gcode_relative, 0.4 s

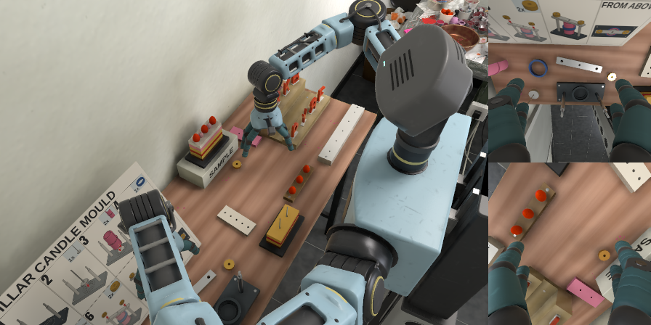R 399 -164 119, -9 12 -99, 81 59 0, 112, tips 19 -66 131, 19 66 131, -19 66 131, -19 -66 131. L 401 299 204, 0 0 -100, -6 -100 0, 112, tips 19 66 131, 19 -66 131, -19 -66 131, -19 66 131. Base. Camera 86 518 974, 31 -55 -78, -89 -46 -3

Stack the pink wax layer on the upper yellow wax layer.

T1 G91 G1 X53.3 Y-40.8 Z-12.8 A-2.8 B-1.9 C-15.5 S111.7
